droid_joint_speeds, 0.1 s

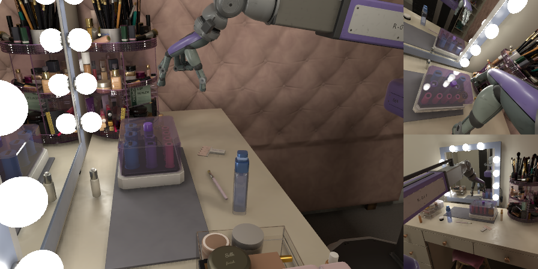R joints 1 99 123 -18 -66 31, 753 -55 241, 0 0 -100, 87 -49 0, 93, tips 15 -10 122, 24 104 119, 7 105 123, -9 32 78, -18 32 70. Torso joints 612. Camera 816 745 447, -13 -91 -40, -99 14 0

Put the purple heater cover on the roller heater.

done
